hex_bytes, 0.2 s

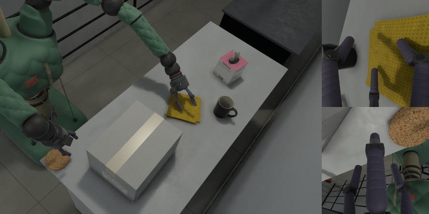R -227 1016 471, 23 95 21, -70 31 -65, 67. L 293 1076 744, 52 56 -64, -85 42 -33, 79. Camera 1124, 11 83 55, 99 -14 0

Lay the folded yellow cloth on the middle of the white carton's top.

80080080080080080059080080080080080080038C
